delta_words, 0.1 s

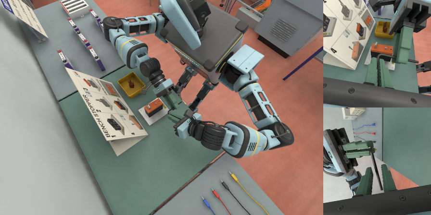R 52 622 291, 53 45 -72, -42 88 24, 20. L 35 616 240, -63 53 56, 73 19 65, 4. Base. Camera 810, -1 91 42, 100 1 0

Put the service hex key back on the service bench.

R left 5 up 4 away 5 L right 0 tipaway 0 close 4 B500500500
